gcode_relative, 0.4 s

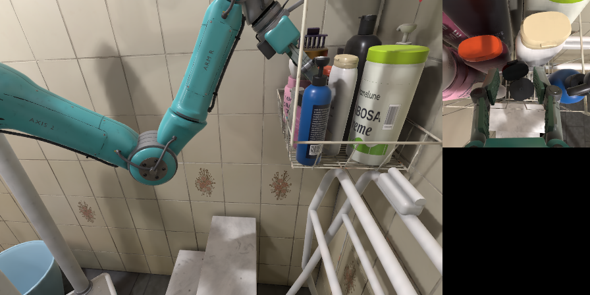R 929 -342 1141, 50 -44 -74, -66 -75 -1, 47. Camera 471 -626 1259, 51 71 -49, 79 -61 -6

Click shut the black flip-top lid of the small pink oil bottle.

G91 G1 X9.5 Y-6.1 Z-12.6
